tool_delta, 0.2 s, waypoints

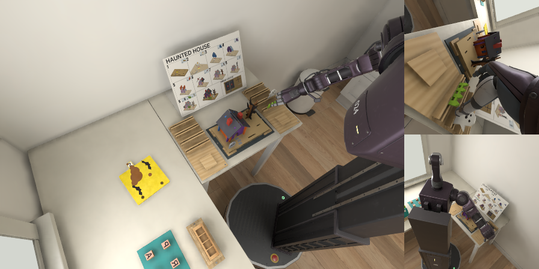R 414 847 698, -27 87 42, -85 -1 -53, 55, tips 13 -7 104, 12 85 105, 5 36 62, -8 34 56, -18 33 50. Base. Camera 921, 3 86 51, 100 -3 0

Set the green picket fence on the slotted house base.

R500499508500499500501t499499500i500501500m500500500r500500500l500500500 B500500500
